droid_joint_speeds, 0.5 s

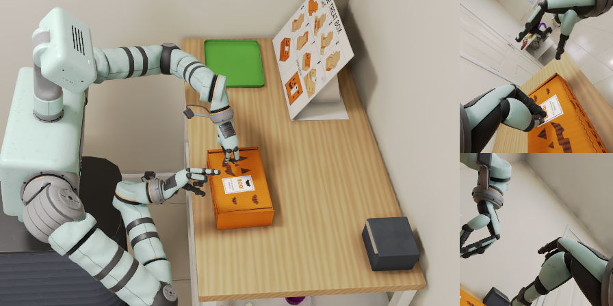R joints 53 38 -79 140 -12 -133 129, 419 -78 1037, 94 3 -34, 34 -9 94, 61, tips 12 -11 103, 13 89 104, 5 37 62. L joints 67 45 -43 112 97 -86 28, 480 40 990, 8 0 -100, -39 92 -3, 0, tips 10 -36 103, 18 -40 105, 2 -42 105. Torso joints 229. Base. Camera 312 -1031 2190, 11 67 -73, 99 -9 6

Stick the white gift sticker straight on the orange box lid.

[0.00, 0.00, 0.01, 0.01, 0.01, 0.00, 0.00, 0.25, 0.000, 0.000, 0.000, 0.000, 0.000, 0.000, 0.000, 0.000, 0.000, -0.15, 0.56, 0.35, 0.19, 0.55, -0.05, -0.25, 0.00, 0.001, 0.097, 0.000, 0.001, -0.097, -0.002, 0.000, -0.095, 0.001, -0.003, 0.000, 0.000, 0.000]
